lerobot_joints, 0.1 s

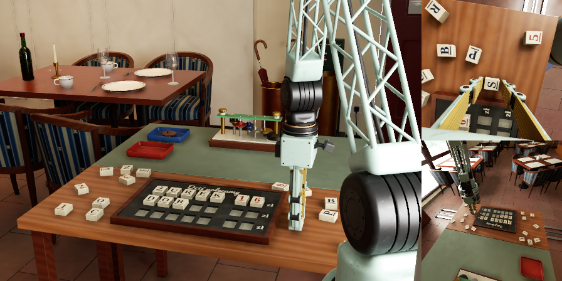R joints 62 29 143 0 8 -62, 245 -413 32, 0 0 -100, -1 100 0, 56. Torso joints 12. Base. Camera 79 854 690, 29 -90 -33, -95 -30 -2
{"j1.pos": 62.4, "j2.pos": 28.6, "j3.pos": 142.8, "j4.pos": -0.3, "j5.pos": 8.4, "j6.pos": -62.5, "grip.pos": 32, "t1.pos": 11.5, "forward.pos": 0.0, "left.pos": 0.0, "turn_left.pos": 0.0}

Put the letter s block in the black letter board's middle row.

{"j1.pos": 62.5, "j2.pos": 28.6, "j3.pos": 142.9, "j4.pos": -0.4, "j5.pos": 8.4, "j6.pos": -63.0, "grip.pos": 19, "t1.pos": 11.5, "forward.pos": 0.0, "left.pos": 0.0, "turn_left.pos": 0.0}
